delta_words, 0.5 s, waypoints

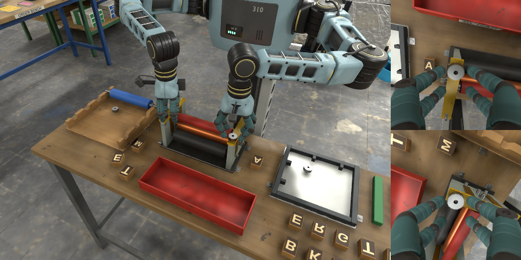R -85 508 634, 0 100 0, 6 0 100, 32, tips 19 -24 131, 19 24 131, -19 24 131, -19 -24 131. L 107 508 549, 0 100 -1, -96 0 29, 31, tips 19 24 131, 19 -23 131, -19 -24 131, -19 24 131. Base. Camera 1469, -1 67 74, 100 1 0

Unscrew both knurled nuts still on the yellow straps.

R left 14 near 17 cw 73 tipleft 1 close 1t500500500i500499500m500500500r500500500 L right 14 near 18 cw 73 close 1t500499500i500500500m500500500r500499499 B500500500
